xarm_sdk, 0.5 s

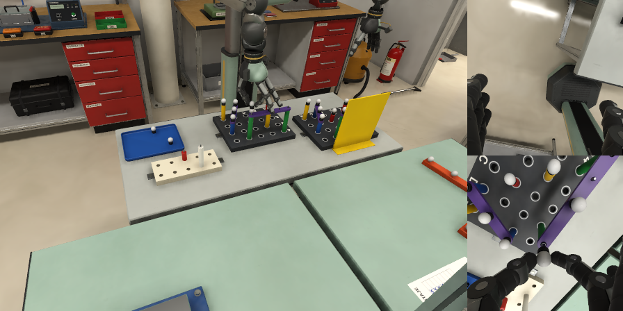R 528 -379 1028, 6 4 -100, 87 49 7, 15, tips 0 -19 145, 23 91 138, 0 14 146, -23 82 143. L 414 317 1052, 0 0 -100, 0 -100 0, 126, tips 0 76 145, 23 -74 147, 0 -74 147, -23 -74 147. Base. Camera 1234 -916 1540, -63 42 -65, 52 85 4
right.set_servo_cartesian([527.8, -379.3, 1028.3, 176.0, -0.3, 119.3])
right.set_gripper_position(98)
right.move_thumb(0.0, -18.5, 144.8)
right.move_index(23.0, 91.5, 138.3)
right.move_middle(0.0, 13.8, 146.4)
right.move_ring(-23.0, 82.3, 143.0)
left.set_servo_cartesian([413.9, 317.4, 1052.4, 179.9, 0.1, 0.0])
left.set_gripper_position(850)
left.move_thumb(0.0, 75.7, 144.9)
left.move_index(23.0, -74.0, 146.6)
left.move_middle(0.0, -74.0, 146.6)
left.move_ring(-23.0, -74.0, 146.6)
base.move(0.0, 0.0, 0.0)

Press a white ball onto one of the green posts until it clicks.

right.set_servo_cartesian([527.2, -380.6, 1027.5, 175.9, -0.3, 119.4])
right.set_gripper_position(0)
right.move_thumb(0.0, -12.6, 142.9)
right.move_index(23.0, 91.7, 138.4)
right.move_middle(0.0, 5.0, 143.7)
right.move_ring(-23.0, 82.0, 143.2)
left.set_servo_cartesian([414.1, 317.4, 1052.2, 179.9, 0.1, 0.0])
base.move(0.0, -0.1, 0.0)
